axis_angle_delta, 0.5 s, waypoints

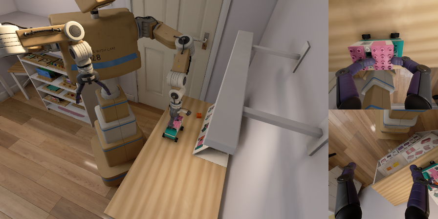R 284 -123 1080, 0 0 -100, 0 100 0, 126, tips 0 -74 146, 0 74 147. L 452 249 879, -1 2 -100, 62 -79 -2, 33, tips 0 24 129, 0 -25 129. Base. Camera 1023 -150 1660, -62 36 -70, 46 89 5

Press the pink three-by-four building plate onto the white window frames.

right position: 0.0 0.0 0.0; rotation: -0.16 -0.98 0.09 0.1; index: 0.0 0.0 0.0
left position: -0.1 0.1 0.1; rotation: -0.52 -0.68 0.52 0.1; gripper: 1.9; thumb: 0.0 -0.4 0.0; index: 0.0 0.5 0.0
base: 0.0 0.0 0.0
